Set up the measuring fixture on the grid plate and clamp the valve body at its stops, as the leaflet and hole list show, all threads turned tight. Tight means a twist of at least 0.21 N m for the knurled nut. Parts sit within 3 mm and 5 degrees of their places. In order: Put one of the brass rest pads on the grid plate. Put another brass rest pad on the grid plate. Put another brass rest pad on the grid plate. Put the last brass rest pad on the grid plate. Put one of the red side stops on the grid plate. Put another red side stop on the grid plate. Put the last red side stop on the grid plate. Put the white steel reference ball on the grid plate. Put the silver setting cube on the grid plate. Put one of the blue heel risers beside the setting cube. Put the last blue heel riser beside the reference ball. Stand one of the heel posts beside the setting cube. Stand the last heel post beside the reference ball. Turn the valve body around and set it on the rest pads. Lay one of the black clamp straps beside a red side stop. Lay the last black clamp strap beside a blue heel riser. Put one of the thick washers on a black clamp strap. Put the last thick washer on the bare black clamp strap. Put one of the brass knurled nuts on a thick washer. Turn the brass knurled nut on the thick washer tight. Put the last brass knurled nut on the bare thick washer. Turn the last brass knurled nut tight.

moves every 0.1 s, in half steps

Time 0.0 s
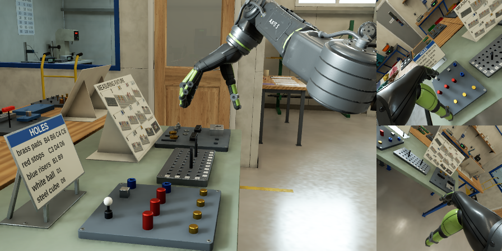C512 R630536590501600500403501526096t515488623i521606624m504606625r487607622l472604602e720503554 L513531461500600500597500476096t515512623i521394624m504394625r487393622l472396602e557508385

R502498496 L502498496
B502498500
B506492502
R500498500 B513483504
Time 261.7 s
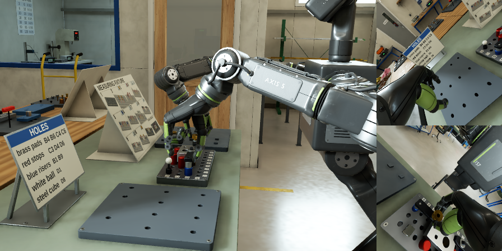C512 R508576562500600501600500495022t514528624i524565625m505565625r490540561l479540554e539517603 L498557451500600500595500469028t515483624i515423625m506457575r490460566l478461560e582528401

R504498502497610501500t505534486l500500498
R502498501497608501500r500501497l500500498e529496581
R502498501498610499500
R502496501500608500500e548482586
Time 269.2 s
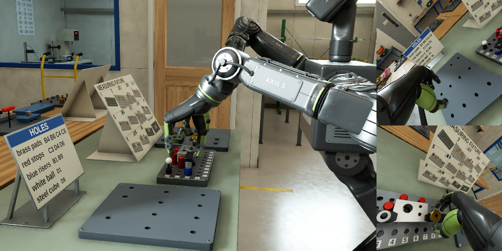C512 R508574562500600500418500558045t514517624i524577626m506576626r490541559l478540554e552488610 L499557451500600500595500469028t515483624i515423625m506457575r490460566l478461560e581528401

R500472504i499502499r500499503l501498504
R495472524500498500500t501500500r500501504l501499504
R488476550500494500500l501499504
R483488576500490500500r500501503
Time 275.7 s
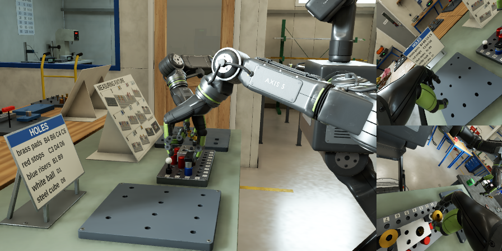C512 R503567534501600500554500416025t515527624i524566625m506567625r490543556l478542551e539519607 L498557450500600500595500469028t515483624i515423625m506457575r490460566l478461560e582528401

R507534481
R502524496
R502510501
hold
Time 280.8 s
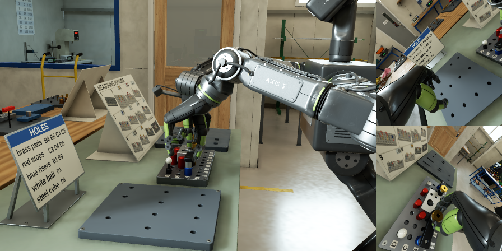C512 R503574532499600500530500595024t515527624i524566625m506567625r490543556l478542551e540514568 L499557451500600500595500469028t515483624i515423625m506457575r490460566l478461560e581528401

R503500503498560499500e509500460
R504500502498538499500
R504500502498520499500e503504484
hold
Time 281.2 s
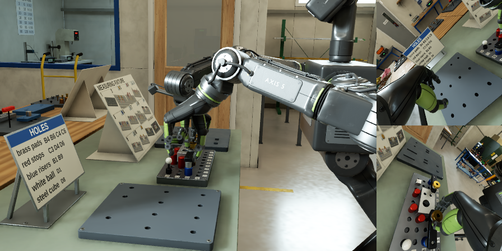C512 R503574532500600500552500585024t515527624i524566625m506567625r490543556l478542551e541513563 L498557451500600500595500469028t515483624i515423625m506457575r490460566l478461560e581528401

hold
R504500502498498499500t503512497i499495498m500494498
R504500500499490497500t501505499i500498499m500497499
R504500500499470497500t500499500i500501500m500501500e496506509
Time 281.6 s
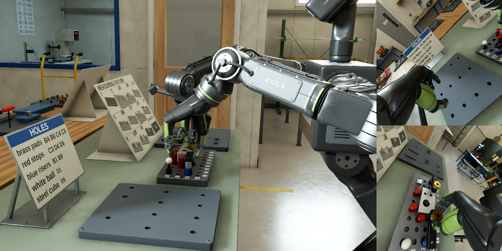C512 R503574532500600500547500588025t516526624i524566625m505567625r490543556l478542551e542513563 L498557451500600500595500469028t515483624i515423625m506457575r490460566l478461560e581528401

R504500500500446500500t499497500i500502500m500503500e490508526
R504500502500418500500t499495500i500504500m500504500e485512546
R504498502500398500500t499497500e485512561
R504496502500390500500i500503500m500502500r500500501e489502567
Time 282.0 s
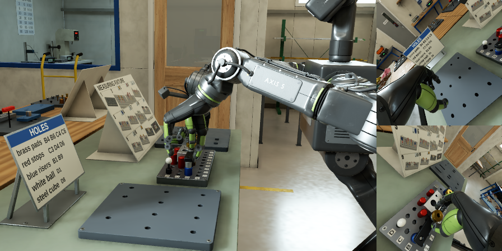C512 R504575532500600500486500599033t515522624i524570625m505571625r490543556l478542551e539514573 L498557451500600500595500469028t515483624i515423625m506457575r490460566l478461560e581528401

R504496500500388500500r500499502l500499501e493500574
R504496500500388500500m501501500r500498506l501498505e495502577
R504498502500388500500r500499504l500498504
R503498503500386500500r500499507l501499506e506502593
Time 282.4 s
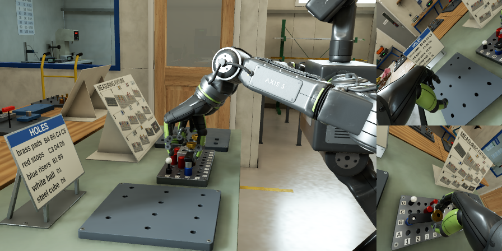C512 R504575532500600500423501564035t515522624i524572625m506572625r490541560l478540554e538514590 L498557451500600500595500469028t515483624i515423625m506457575r490460566l478461560e581528401

R504498502500388500500
R504498502500390500500r500499504l501500504
R503498503500388500500r500500502
R503498503500396500500
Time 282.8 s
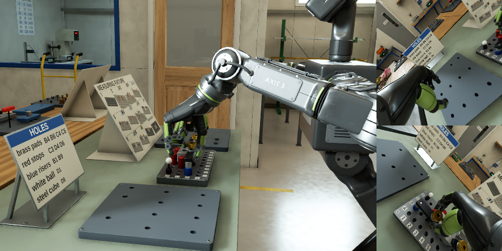C512 R504574532500600501403500475035t515522624i524572625m506572625r490540566l479539559e541516611 L498557451500600500595500469028t515483624i515423625m506457575r490460566l478461560e581528401

R501498503498402499500
R502500501498410499500e520496542
R501500503498420499500e514480522
R499496502498424499500
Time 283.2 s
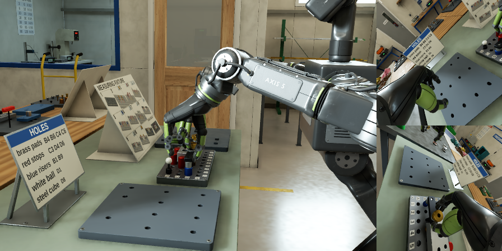C512 R504575532500600501438501422035t515522624i524572625m506572625r490540566l479539560e545516622 L498557451500600500595500469028t515483624i515423625m506457575r490460566l478461560e582528401

R499496502498426499500
R501500503498426499500
R501500503500426500500
R502498501500418500500
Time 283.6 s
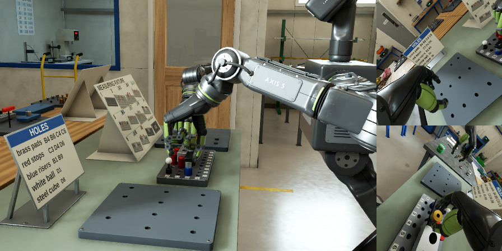C512 R504575533500600500489500401035t515522624i524572625m506572625r490540566l479539560e544525621 L498557451500600500595500469028t515483624i515423625m506457575r490460566l478461560e582528401

R502498501500406500500e471536438
R500500500500396500500
R500500500499390502500
R503498499500388500500e474496378
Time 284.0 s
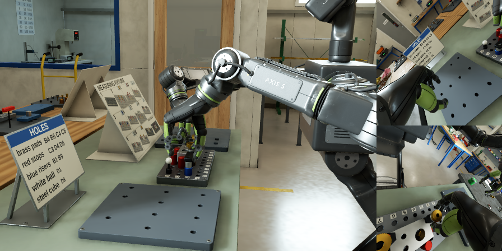C512 R503575532501600499561499421035t515522624i524572625m506572625r490540566l479539560e538531605 L498557451500600500595500469028t515483624i515423625m506457575r490460566l478461560e582528401

R504498502502386501500e482472366 Le498500499
R503496503502398501500
R503496503504426502500
R505498504504446502500
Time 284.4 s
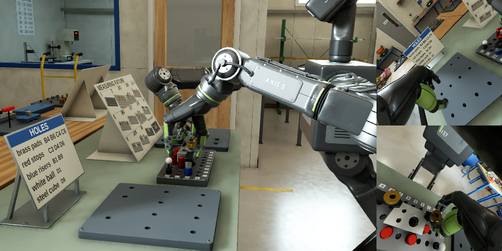C512 R504575532501600499596498471035t515522624i524572625m506572625r490540566l479539560e536528581 L498557450500600500595500469028t515483624i515423625m506457575r490460566l478461560e581528401

R502498505503454503500e509480442
R502500505501456503500e508462440
R503500503502456501500e515458434
R504498502502456501500e520460432
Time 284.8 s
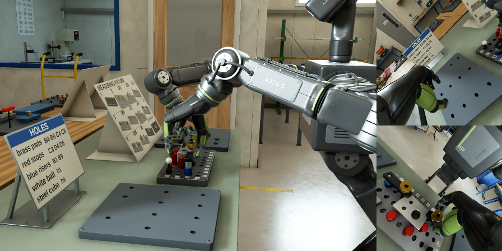C512 R504575532501600500600499508035t515522624i524572625m506572625r490540566l479539560e539521569 L498557451500600500595500469028t515483624i515423625m506457575r490460566l478461560e581528401

R504496502501458503500e517470444
R504496506499468502500
R506498507500478500500
R504500506500488500500
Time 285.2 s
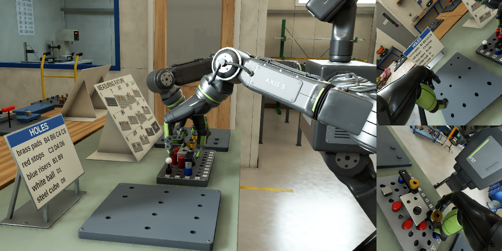C512 R504575532500600500596500529035t515522624i524572625m506572625r490540566l479539560e541516563 L498557451500600500595500469028t515483624i515423625m506457575r490460566l478461560e581528401

hold
hold
hold
hold
R505496503t500504500i500497500m500496500
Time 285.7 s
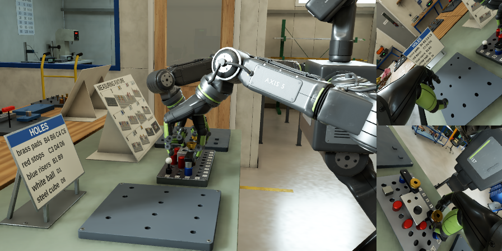C512 R504575532500600500595500530035t515522624i524572625m506572625r490540566l479539560e541517562 L498557451500600500595500469028t515483624i515423625m506457575r490460566l478461560e581528401

R505496503500502500500t500505500i500496500m500495500
Rt500505500i500496500m500495500
R504498502500504500500t500499500i500495500m500495500
R504498502500504500500t500499500i500495500m500495500
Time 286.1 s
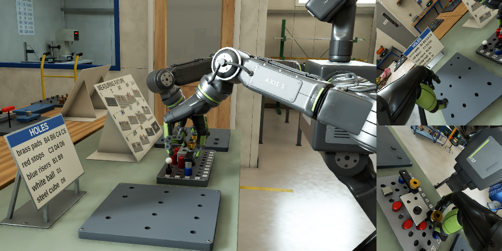C512 R504575532500600500596500528028t515524625i524567625m506567626r490540566l479539560e541517562 L498557451500600500595500469028t515483624i515423625m506457575r490460566l478461560e581528401

R504498502500508500500t500502500i499500500m500499500
R502498501500526500500t501508498i499498499m500497498r500500499l500500499
R499500502500548500500t501514497i499496498m500495497r500500497l500500497
R501500503500578500500i499494498m499494497e483504571
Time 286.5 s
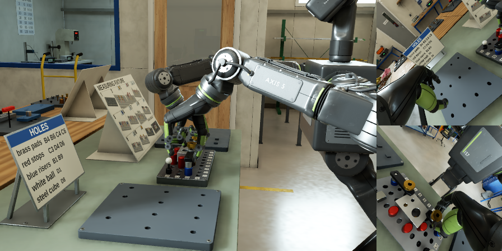C512 R504575532501600500600499510026t514526624i524567625m507566625r490540565l479540558e540518565 L498557451500600500595500469028t515483624i515423625m506457575r490460566l478461560e581528401

R503500503499602502500t501510498r500500497l501500497e477508622
R503498503497612501500t502511498m500493498r500500497l501501498e482522644
R504496502497612501500t502512497i499493499m500493498l501501498e498522642
R502496501497614501500t503513497r500500497l500500498
